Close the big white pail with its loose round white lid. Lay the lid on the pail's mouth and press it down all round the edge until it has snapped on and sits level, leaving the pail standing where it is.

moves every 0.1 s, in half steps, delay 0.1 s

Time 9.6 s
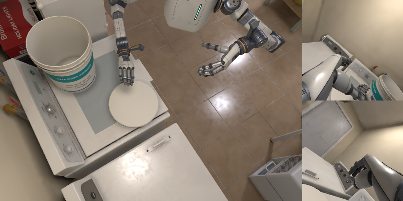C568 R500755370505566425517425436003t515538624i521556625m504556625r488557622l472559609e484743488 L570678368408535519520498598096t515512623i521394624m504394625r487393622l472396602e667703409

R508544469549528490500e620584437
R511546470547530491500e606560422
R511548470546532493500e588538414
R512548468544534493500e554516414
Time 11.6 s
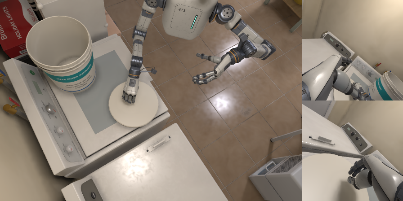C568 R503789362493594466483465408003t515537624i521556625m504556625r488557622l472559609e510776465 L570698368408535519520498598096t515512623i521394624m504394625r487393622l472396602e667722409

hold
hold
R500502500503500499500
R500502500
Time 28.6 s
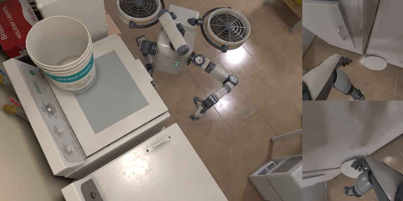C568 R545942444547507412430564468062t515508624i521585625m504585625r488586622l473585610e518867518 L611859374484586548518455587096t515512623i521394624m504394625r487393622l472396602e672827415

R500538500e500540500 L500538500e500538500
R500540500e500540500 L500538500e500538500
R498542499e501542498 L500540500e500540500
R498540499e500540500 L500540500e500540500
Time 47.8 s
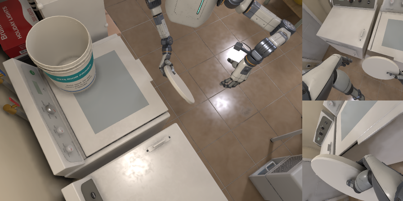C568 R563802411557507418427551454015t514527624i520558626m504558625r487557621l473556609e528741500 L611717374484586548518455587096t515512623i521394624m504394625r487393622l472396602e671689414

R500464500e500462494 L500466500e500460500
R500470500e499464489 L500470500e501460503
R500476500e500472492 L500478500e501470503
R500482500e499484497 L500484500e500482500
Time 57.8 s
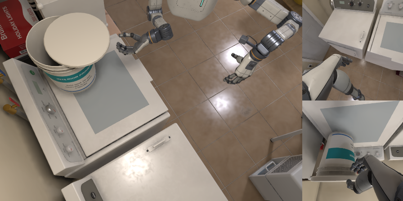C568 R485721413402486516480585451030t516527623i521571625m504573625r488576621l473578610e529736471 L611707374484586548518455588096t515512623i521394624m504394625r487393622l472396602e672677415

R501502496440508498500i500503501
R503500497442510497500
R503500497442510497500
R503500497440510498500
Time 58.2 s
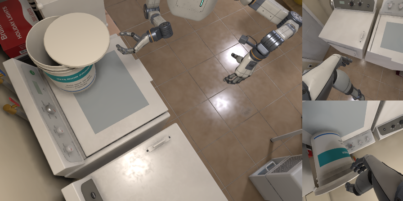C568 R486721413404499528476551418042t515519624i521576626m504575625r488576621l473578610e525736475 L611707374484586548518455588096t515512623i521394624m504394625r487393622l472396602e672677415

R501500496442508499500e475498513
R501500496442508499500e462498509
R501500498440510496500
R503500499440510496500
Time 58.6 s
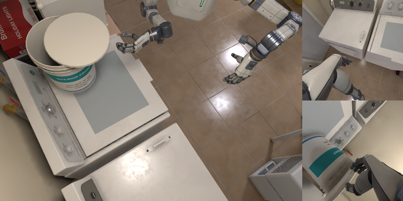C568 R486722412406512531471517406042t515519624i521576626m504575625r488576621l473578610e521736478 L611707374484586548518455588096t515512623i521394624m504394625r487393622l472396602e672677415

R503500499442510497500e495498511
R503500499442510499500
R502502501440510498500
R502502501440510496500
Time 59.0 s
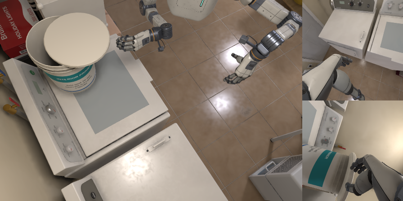C568 R487722412408527530464476410042t515519624i521576626m504575625r488576621l473578610e519735480 L611707374484586548518455588096t515512623i521394624m504394625r487393622l472396602e672677415

R503500499440510496500
R503500499442510499500
R502500501442510499500e494500498
R502500501440510496500
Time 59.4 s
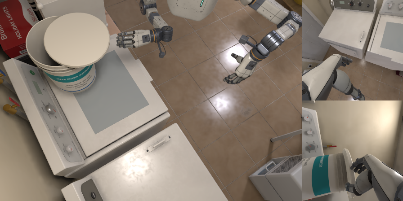C568 R488723412411542520456437436042t515519624i521576626m504575625r488576621l473578610e519735481 L611707374484586548518455587096t515512623i521394624m504394625r487393622l472396602e672677415

R500500500440510496500
R502502501442510497500
R502502501442508499500
R501502503440508498500
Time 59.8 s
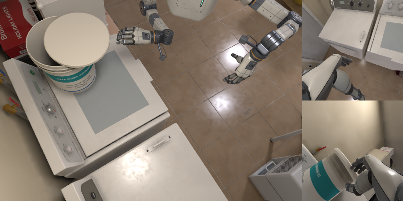C568 R488723411413549508452418468042t515519624i521576626m504575625r488576621l473578610e520735480 L611707374484586548518455588096t515512623i521394624m504394625r487393622l472396602e672677415

R499502502445510495500
R484500499467508492500
R465498498488502490500
R457498497499500491500e473498500
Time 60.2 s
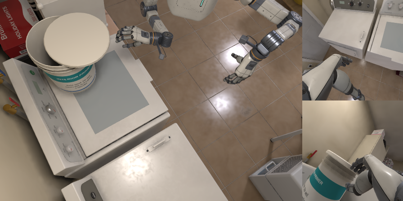C568 R486724411415553496447415498042t515519624i521576626m504575625r488576621l473578610e521736478 L611707374484586548518455588096t515512623i521394624m504394625r487393622l472396602e672677415

R456500499
R454500498501500498500
R454500498501500498500
R455498496501500498500e488498505
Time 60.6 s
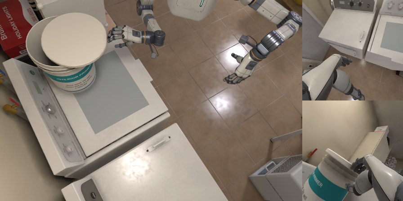C568 R476724410417556496444417498041t515519624i521575626m504575625r488576621l473578610e515735478 L611707374484586548518455588096t515512623i521394624m504394625r487393622l472396602e672677415

R454498498501500498500e491498503
R454500498501500496500
R459500498
R473498498
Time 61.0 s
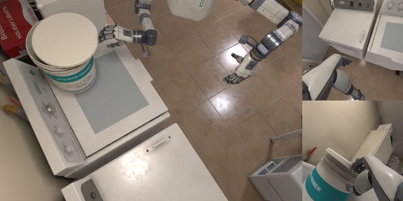C568 R466724410418557497443418497041t515519624i521575626m504575625r488576621l473578610e512734479 L611707374484586548518455588096t515512623i521394624m504394625r487393622l472396602e672677415

hold
R500500500
hold
R501500498
R500500487
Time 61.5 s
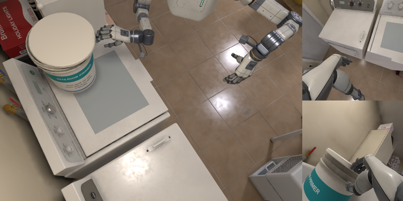C568 R464724410418557496443418497041t515519624i521575626m504575625r488576621l473578610e510734479 L611707374484586548518455588096t515512623i521394624m504394625r487393622l472396602e672677415

R498502479
R491502482
R479500493
R473498500498500499500
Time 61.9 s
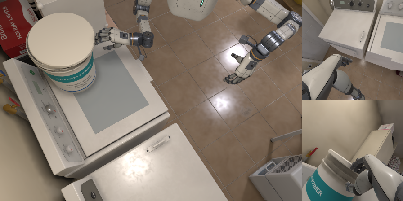C568 R462724406418557497443418497041t515519624i521575626m504575625r488576621l473578610e510734476 L611707374484586548518455587096t515512623i521394624m504394625r487393622l472396602e672677415

R474500502m500501500
R483500501
hold
hold
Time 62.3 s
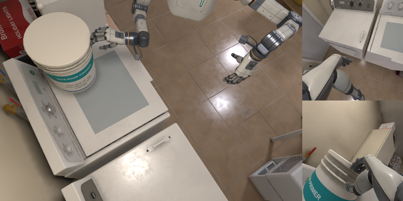C568 R458724406418558496443418498041t515518624i521575626m504575625r488576621l473578610e508734476 L611707374484586548518455588096t515512623i521394624m504394625r487393622l472396602e672677415

hold
R511492499t500504500i500493499m500495500r500495500l500497500
R519480500501500498500
R508458500505498485500t500504500i500494500m500495500r500495500l500497500
R489436501507494471500t500503500i500496500m500495500r500495500l500497500e489498463
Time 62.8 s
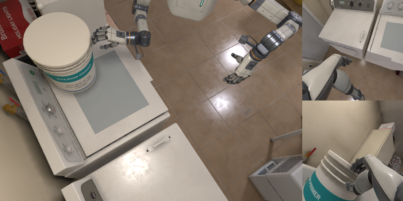C568 R461721406420559496441420497033t515522624i521569625m504571625r488571621l473576610e509734474 L611707374484586548518455588096t515512623i521394624m504394625r487393622l472396602e672677415

R481430500509490465500t500503500i500496500m500495500r500495500l500496500e481494446
R479434502508488467500t500503500i500495500m500495500r500495500l500496500e478490435
R476450503507482471500t500503500i500495500m500495500r500495500l500496500
R472468502508474475500t500503500i500495500m500495500r500495500l500495500
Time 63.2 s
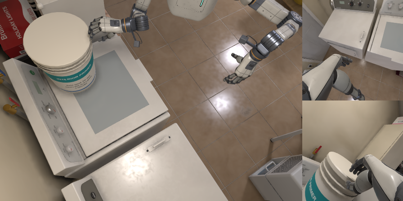C568 R458709407435576495425435489026t515525624i521565625m504566625r488566621l473572610e506733464 L611707374484586548518455588096t515512623i521394624m504394625r487393622l472396602e672677415

R470484503506470481500t500504500i500495500m500495500r500495500l500495500
R467492504505468483500i500495500m500495500r500495500l500494500
R468498503503468482500t499504500i500495500m500495500r500495500l500494500
R470500503503466484500t499504500i500495500m500495500r500495500l500494500
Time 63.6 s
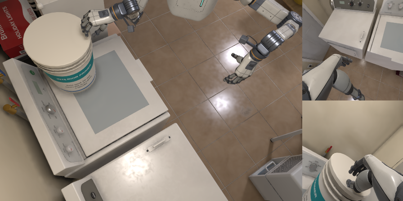C568 R451704407453587485420451466014t516529624i521558625m504559625r488559622l473565610e499730462 L611707374484586548518455588096t515512623i521394624m504394625r487393622l472396602e672677415

R470502503503466484500t500504500i500495500m500495500r500495500l500494500
R470506503503468484500t500504500i500495500m500495500r500495500l500494500
R477518501502476488500t500504500m500496500r500496500l500494500
R485534500500484492500t500504501l500495500
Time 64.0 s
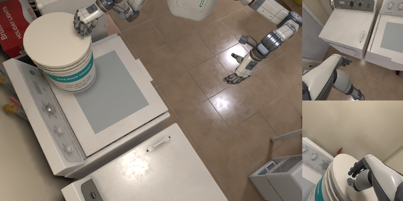C568 R445706407468592478426461446003t515534624i521552626m504552626r488553622l473557610e494728464 L611707374484586548518455588096t515512623i521394624m504394625r487393622l472396602e672677415

R496548501t500505500
R500552500t500506500
R502534501t500506500
R498528499t501506498i499492497m500497499
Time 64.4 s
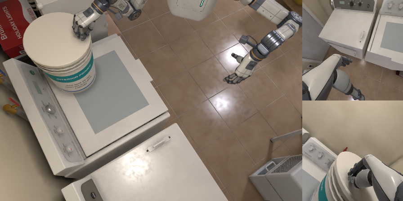C568 R444712407470592475428461443000t515543623i521552626m504551625r488551622l473553610e498730468 L612707374484586548518455588096t515512623i521394624m504394625r487393622l472396602e672677415

R493526496t503518491i498482493m501492496 L493500496501500498500
Rt505530481i497474488m501488493
Rt506534477i497472486m501487493
R496516499i496474486
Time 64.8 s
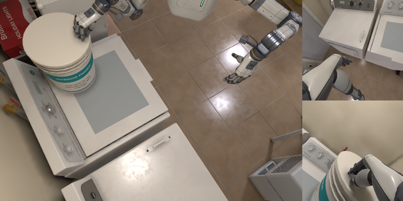C568 R444713407469592475428460443000t515548622i522552626m504549624r488551622l473553610e500731469 L612707374484586548518455587096t515512623i521394624m504394625r487393622l472396602e672677414

R498490499m502490495
R496464492
R483454467500498500500m501490495
R467464444500494500500
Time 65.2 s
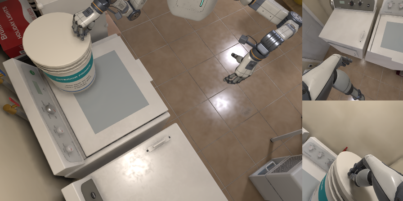C568 R443709406471593476428462442000t513551620i522550625m502548623r488551622l473553610e493727463 L611707374484586548518455587096t515512623i521394624m504394625r487393622l472396602e672678414

R455480423500492500500
R449492415500492500500t506531479
R448506417500494500500t504525484i497479489m498493496
R456516427499494502500t502518489i497483493m497495498
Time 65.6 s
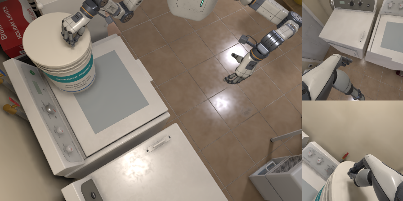C568 R435705392473593475431463438000t516550621i523552626m507548624r488551622l473553610e487721455 L611707374484586548518455588096t515512623i521394624m504394625r487393622l472396602e672677414

R473524452t501510493i499487495m498498499
R489534476497498501500t501501498i502491498m499500501
R497542491t500493501i502496499m500503502
R498544499t499493501i499500500
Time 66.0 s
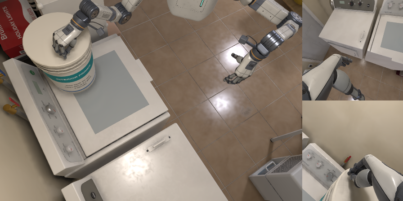C568 R429710380473593475433463436000t515549620i524551626m503547624r488551622l473553610e485719451 L611707374484586548518455587096t515512623i521394624m504394625r487393622l472396602e672677414

R499528502t499494501
Rm499504503
R498526499
Rt501512495i498491496m500498500
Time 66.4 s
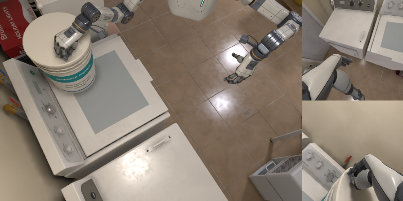C568 R429713380471592473433460437000t514544620i523552626m503549624r488551622l473553610e487721453 L612707374484586548518455588096t515512623i521394624m504394625r487393622l472396602e672677414

R498520499t504527486i497482491m501494497
R498496499t506534479i497478488m501491496
R492468500t507532480i498478488
R463454499501504498500i500477488m503490495
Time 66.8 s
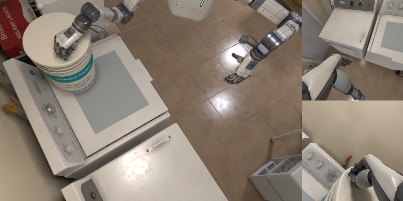C568 R428712380473593474433462436000t512550619i520550625m502549624r488551622l473553610e485719451 L611707374484586548518455587096t515512623i521394624m504394625r487393622l472396602e672678414

R435462501500508500500t508529481i499477488
R424480501500510500500
R451492502
Rt506522486i499481491m503491495
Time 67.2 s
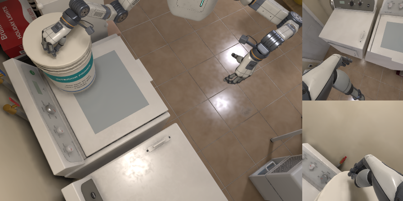C568 R417705380472593476430463439000t513552619i521550625m502550625r488551622l473553610e480712447 L611707374484586548518455588096t515512623i521394624m504394625r487393622l472396602e672677414

Rt505515492i499486494m503493497
Rt503507496i501490497m502495498
R485500500500502500500t502499499i503493498m502497499
R460498500500506500500t500492501i503497499m501499499
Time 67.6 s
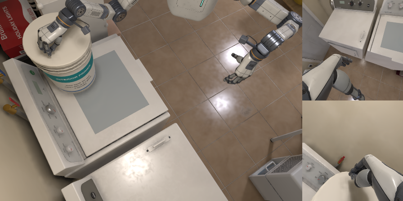C568 R415705380472593476429463440000t514551619i522552626m503550625r488551622l473553610e479711447 L611707374484586548518455587096t515512623i521394624m504394625r487393622l472396602e672677414

R437502501499510502500t499491501
R422510503499510502500i500502500m500501500
R432520502499508502500
R460528500499506502500
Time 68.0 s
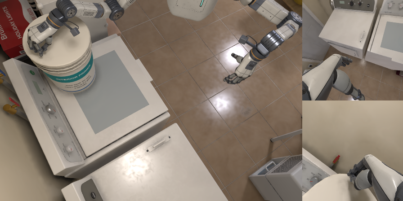C568 R401706381470593478426463444000t514546619i523549625m504548624r488551622l473553610e475705445 L611707374484586548518455587096t515512623i521394624m504394625r487393622l472396602e672677414

R484538499t498495501
R496544501i501503501
R500536500
R502524501t499496501
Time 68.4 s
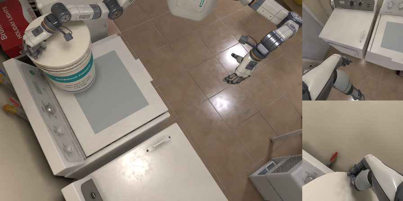C568 R397713380468592477425461446000t513544619i523549625m504549624r488551622l473553610e475706446 L611707374484586548518455587096t515512623i521394624m504394625r487393622l472396602e672677414

hold
Rt500505499i499497499m500498500
Rt503521492i498487495m500494498
R498506499t506534481i497480489m501490495
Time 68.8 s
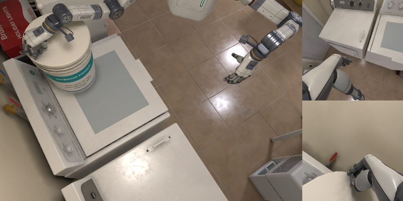C568 R397713381468592477426460446000t513543619i524550626m504550624r488551622l473553610e476707446 L612707374484586548518455588096t515512623i521394624m504394625r487393622l472396602e672677414

R498478499t506533481i495482490m502489495
R489458515501504498500t505526484
R476454545498510499500t507523486i499484491
R474472550500510500500
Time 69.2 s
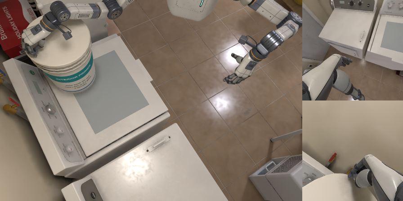C568 R396707383469593479424462447000t512556616i520545623m502549625r488551622l473553610e473704447 L611707374484586548518455587096t515512623i521394624m504394625r487393622l472396602e672677414

R485490527
Rt507521486i499484490
Rt505514492i500488493m503492496
Rt504507497i501493495m503494497
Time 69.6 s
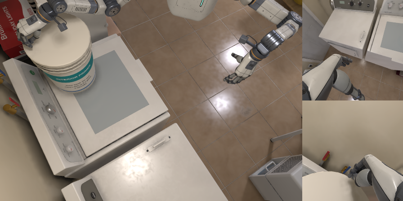C568 R393705388468593480422462450000t512556617i520544623m502550625r488551622l473553610e472703448 L611707374484586548518455587096t515512623i521394624m504394625r487393622l472396602e672677414

Rt502499502i502498498m502496498
R491498516500504500500t500491506i501503500m501497499
R470496549500510500500t498485507i500507502m500499499
R455498578500516500500m501499499
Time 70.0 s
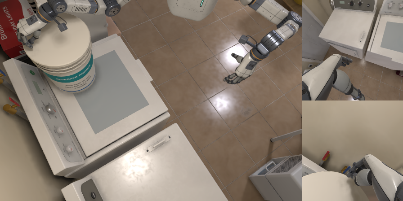C568 R391705391468593481421462452000t514556619i523546622m503550626r488551622l473553610e471703450 L611707374484586548518455587096t515512623i521394624m504394625r487393622l472396602e672677414

R453506584500518500500t498486505
R462516568500514500500
R477528541500510500500t497486505i501503502
R490538518i502503502m500498499
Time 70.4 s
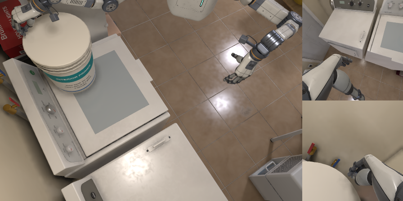C568 R382707407466593484416462461000t514555619i523548622m504551626r488551622l473553610e470704456 L611707374484586548518455588096t515512623i521394624m504394625r487393622l472396602e672677414

R498544506t496485504i502503502
R499538502
R500522500m500499500
hold
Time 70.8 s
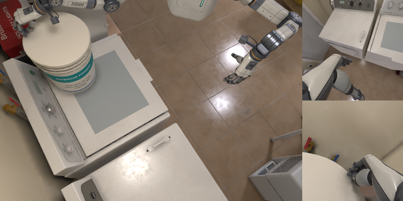C568 R381713408464592484416461462000t514554619i524548623m503550625r488551622l473553610e471706457 L611707374484586548518455587096t515512623i521394624m504394625r487393622l472396602e672677414

Rt495487504i502504502m500499500
Rt495487504
R500510500t495487504
R500484500i502503501
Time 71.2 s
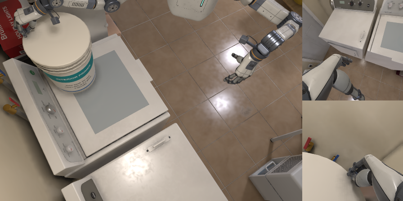C568 R381713408464592484416461462000t514553618i525549624m503550625r488551622l473553610e471706457 L612707374484586548518455587096t515512623i521394624m504394625r487393622l472396602e672677414

R507460511501502496500
R522452536500506500500
R539466562500510500500
R550482581500512500500
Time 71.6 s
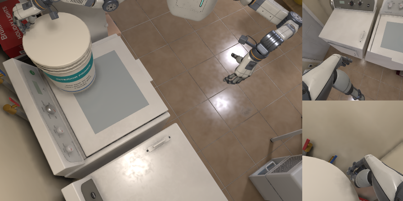C568 R384706413465593486414462465000t515550619i527552625m503548625r488551622l473553610e471708460 L611707374484586548518455587096t515512623i521394624m504394625r487393622l472396602e672677414

R551496585501512498500
R546508579501512498500i499500500
R538518566501510498500
R524528543i499499500
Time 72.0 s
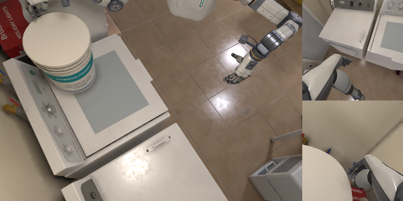C568 R395706431464592488412462473000t515549620i527552625m503548625r488551622l473553610e478717467 L611707374484586548518455587096t515512623i521394624m504394625r487393622l472396602e672677414

R511538520
R503544505502502501500
R502540501
R502524501i499499499
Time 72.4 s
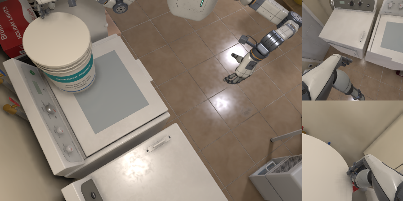C568 R397713435464593489411462474000t514549620i526552625m503548625r488551622l473553610e482721469 L611707374484586548518455587096t515512623i521394624m504394625r487393622l472396602e672677414

hold
hold
R496488499
R503460499i500499500
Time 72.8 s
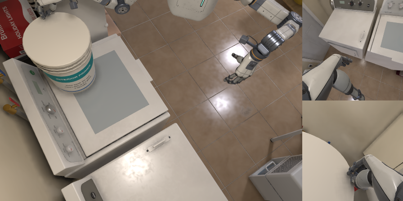C568 R397714435462592490412461474000t513546621i525551625m503550625r488551622l473553610e483722469 L612707374484586548518455587096t515512623i521394624m504394625r487393622l472396602e672677414

R532450499499496497500t499510495i498491497m501496498
R568464498498494499500t502525485i496483492m501492495
R592480499500492500500t505533478i495481489m501489493
R601492498500492500500t505531480i498482490
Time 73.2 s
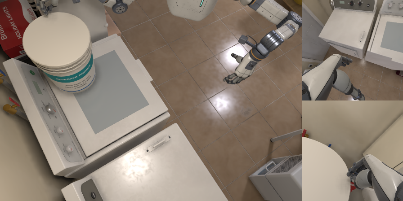C568 R404706435464593489412462473000t513548620i522547624m503550625r488551622l473553610e482720469 L611707374484586548518455587096t515512623i521394624m504394625r487393622l472396602e672677414

R595506498501492498500t508531480i502482490
R586518500501492498500t509529482i501483491
R558528501t507523487i501487494m495486493
R529534501t506516492i501490496m495489495
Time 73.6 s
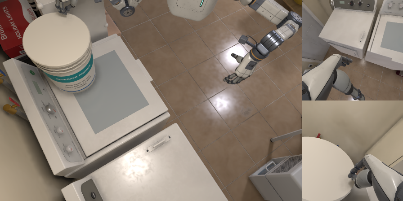C568 R426707435464592486414462467000t511551619i520545623m509555627r488551622l473553610e494729471 L611707374484586548518455587096t515512623i521394624m504394625r487393622l472396602e672677414

R509544499t504508496i503495499m496491496
R502548501t505501499i505499500m499494497
R500532500t504493502i506503502m500496499
Rt503492502i501505502m500497499
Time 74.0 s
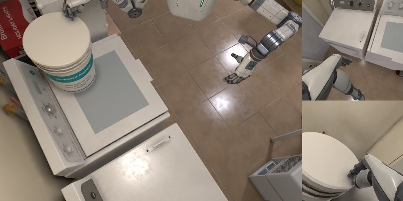C568 R429714435463592486414460467000t510549619i523544623m503555627r488551622l473553610e501732473 L612707374484586548518455587096t515512623i521394624m504394625r487393622l472396602e672677414

R497522501
Rm501495499
R497516501t502497502m501496499
R500488500t502492503i501506502m500502500r499506501l499506500
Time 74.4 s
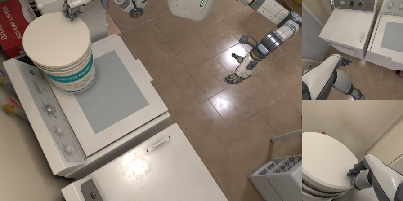C568 R428714435463592486414460467000t511544620i523549625m503555627r488551622l473553610e501732473 L612707374484586548518455587096t515512623i521394624m504394625r487393622l472396602e672677414

R504458493501502496500t502481504i500517502m500514501r500512500l497515501
R524456478501514504500t501476503i500522502m500519500r500523501l500523500
R547476464499528510500t501481501i499520500m501514499r500517500
R557492457498534512500i498512498m500509498r500512499
